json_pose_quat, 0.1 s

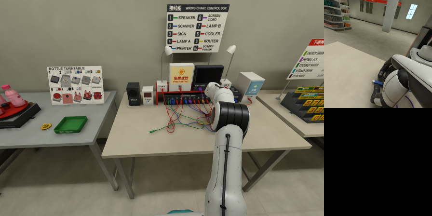R 588 -341 12, 4 -40 -91, -99 -12 0, 13, tips 24 42 155, 24 91 157, 9 61 106, -14 57 94, -30 56 85. Base. Head -3 37. Camera 29 151 622, 80 -4 -60, -5 -100 0
{"arm": {"position": [0.588, -0.341, 0.012], "rotation": [0.139, 0.732, -0.649, 0.153], "gripper": 0.013, "thumb": [0.024, 0.042, 0.155], "index": [0.024, 0.091, 0.157], "middle": [0.009, 0.061, 0.106], "ring": [-0.014, 0.057, 0.094], "little": [-0.030, 0.056, 0.085]}, "base": [0.000, 0.000, 0.000], "head": [-0.051, 0.644]}

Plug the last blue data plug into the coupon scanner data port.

{"arm": {"position": [0.585, -0.341, 0.010], "rotation": [0.139, 0.732, -0.650, 0.152], "index": [0.024, 0.091, 0.156], "ring": [-0.014, 0.057, 0.093]}}
